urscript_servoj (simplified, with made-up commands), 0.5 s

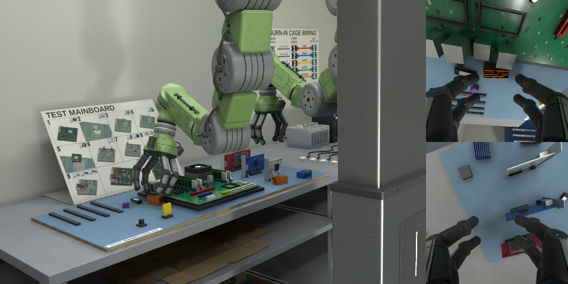R joints 19 0 42 74 114 156 20, 491 -334 980, 0 0 -100, 26 97 0, 56, tips 19 -36 146, 18 36 147, -18 36 147, -18 -36 147. L joints -16 12 8 88 90 156 130, 478 174 918, -6 39 -92, -99 -16 -1, 56, tips 19 36 147, 18 -36 147, -18 -36 147, -18 36 147. Torso joints 816. Base. Camera -613 968 1258, 72 -68 -16, -69 -72 -4
right: servoj([0.3230, 0.0070, 0.7255, 1.2871, 1.9834, 2.7150, 0.3453])
right: rq_move(142)
right: set_thumb([0.019, -0.036, 0.146])
right: set_index([0.018, 0.036, 0.147])
right: set_middle([-0.018, 0.036, 0.147])
right: set_ring([-0.018, -0.036, 0.147])
left: servoj([-0.2851, 0.2126, 0.1314, 1.5372, 1.5628, 2.7261, 2.2637])
left: rq_move(143)
left: set_thumb([0.019, 0.036, 0.147])
left: set_index([0.018, -0.036, 0.147])
left: set_middle([-0.018, -0.036, 0.147])
left: set_ring([-0.018, 0.036, 0.147])
set_torso([0.816])
set_base([0.000, 0.000, 0.0000])

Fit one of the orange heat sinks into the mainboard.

right: servoj([0.3228, 0.0079, 0.7247, 1.2866, 1.9838, 2.7144, 0.3459])
left: servoj([-0.2799, 0.2384, 0.0852, 1.5300, 1.6372, 2.6515, 2.3390])
left: rq_move(142)
left: set_index([0.018, -0.036, 0.146])
set_base([0.000, 0.000, 0.0001])
